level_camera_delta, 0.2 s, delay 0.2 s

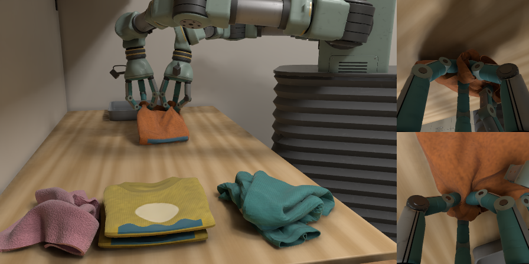R -81 212 1142, -19 97 -15, -84 -8 54, 5, tips 0 -11 142, 10 6 143, -8 5 142. L -165 204 1114, 13 99 -5, -11 6 99, 7, tips 0 11 143, 9 -5 143, -11 -5 143. Base. Camera 289, 0 24 97, 100 0 0

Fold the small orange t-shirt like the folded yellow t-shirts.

R510457474500500502495t500506497i488493493m511493494 L511457474503500501513t500479486i472516475m530516475 B500500500
